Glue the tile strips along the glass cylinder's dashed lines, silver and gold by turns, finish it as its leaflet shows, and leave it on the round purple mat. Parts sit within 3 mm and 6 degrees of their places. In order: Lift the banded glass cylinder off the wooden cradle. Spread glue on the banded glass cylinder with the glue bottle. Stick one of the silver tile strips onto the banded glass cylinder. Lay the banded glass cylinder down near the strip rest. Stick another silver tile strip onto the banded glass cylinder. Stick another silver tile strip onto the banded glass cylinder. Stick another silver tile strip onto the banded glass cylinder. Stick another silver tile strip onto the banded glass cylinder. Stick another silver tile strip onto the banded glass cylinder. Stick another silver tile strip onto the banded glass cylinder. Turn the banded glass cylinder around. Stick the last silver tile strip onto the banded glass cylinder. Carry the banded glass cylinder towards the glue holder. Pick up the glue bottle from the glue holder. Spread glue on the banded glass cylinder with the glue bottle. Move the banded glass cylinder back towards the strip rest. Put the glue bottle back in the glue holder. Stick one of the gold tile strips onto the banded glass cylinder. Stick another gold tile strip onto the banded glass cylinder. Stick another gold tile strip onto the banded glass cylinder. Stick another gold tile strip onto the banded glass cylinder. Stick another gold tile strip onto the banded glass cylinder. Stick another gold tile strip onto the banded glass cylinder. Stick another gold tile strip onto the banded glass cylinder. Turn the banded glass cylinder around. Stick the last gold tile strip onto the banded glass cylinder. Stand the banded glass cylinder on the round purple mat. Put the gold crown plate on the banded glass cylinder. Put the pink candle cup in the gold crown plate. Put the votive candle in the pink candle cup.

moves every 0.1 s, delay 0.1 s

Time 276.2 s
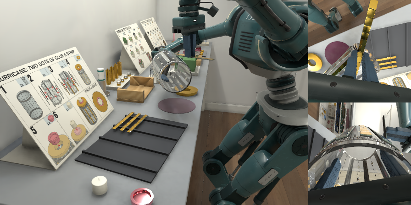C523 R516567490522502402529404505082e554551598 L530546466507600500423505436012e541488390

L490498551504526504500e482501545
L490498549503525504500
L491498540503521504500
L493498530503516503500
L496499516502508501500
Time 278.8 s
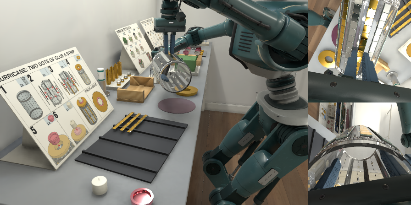C523 R516567490522502402529404505082e554551598 L514551491500600503402501480012e528494417

hold
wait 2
L501500500500500500514
L500500500500500500504
L500500500
L499494499500498500500
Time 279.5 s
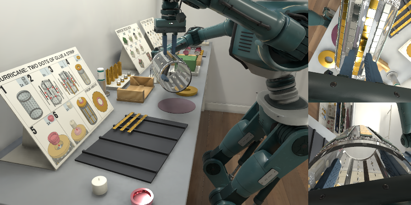C523 R516567490522502402529404505082e554551598 L514551491500600503402501480026e528494416

L497483496499495501500
L492482490499486502504
L486492483498474504500e508487491
R500498500497500504500 L482504478497466505500e508489490
R500498500496500510500 L482511477497464505500e506493491
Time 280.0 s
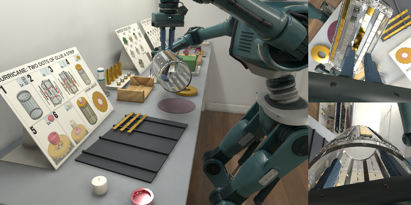C523 R516567490522502402529404505082e554551598 L510546487497600501409498459020e531490414

R501498500495500517500 L482513477497464505500
R501498499494500522500 L482514477497465506500
R501498500493500525500 L482514476496465506500
R500498500493499526500 L482515476497464505500
R500498500493499525500 L483516477498464505500
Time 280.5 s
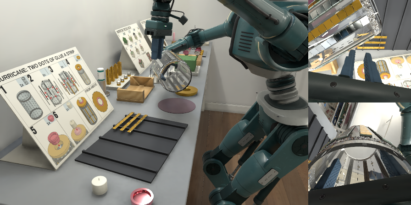C523 R516567490521502402559420512082e555554598 L501553474491599490454487412020e533488411

R500499500493500523500 L484519478498464505500
R501499500494500520500 L485521479499464504500
R501498500495500516500 L486524480500464504500e497505500
R500497499496500510500 L486527481501464503500
L488530482502464503500
